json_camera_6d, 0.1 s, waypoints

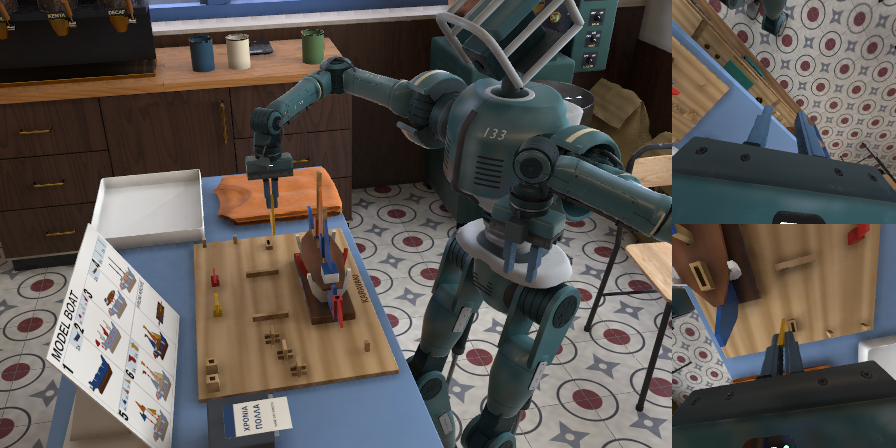R -160 -53 1684, 3 91 42, -98 11 -17, 5. L 318 79 1165, 2 86 50, 74 33 -59, 32. Base. Camera 1809, -1 -87 -50
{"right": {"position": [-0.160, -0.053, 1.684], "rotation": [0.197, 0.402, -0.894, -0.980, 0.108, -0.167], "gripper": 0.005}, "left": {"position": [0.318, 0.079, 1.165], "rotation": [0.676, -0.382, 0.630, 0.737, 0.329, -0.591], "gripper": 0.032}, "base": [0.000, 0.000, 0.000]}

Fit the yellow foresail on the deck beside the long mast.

{"right": {"position": [-0.091, -0.072, 1.615], "rotation": [0.192, 0.407, -0.893, -0.981, 0.106, -0.163], "gripper": 0.000}, "left": {"position": [0.318, 0.080, 1.164], "rotation": [0.676, -0.382, 0.630, 0.736, 0.329, -0.591], "gripper": 0.032}, "base": [0.000, 0.000, 0.000]}
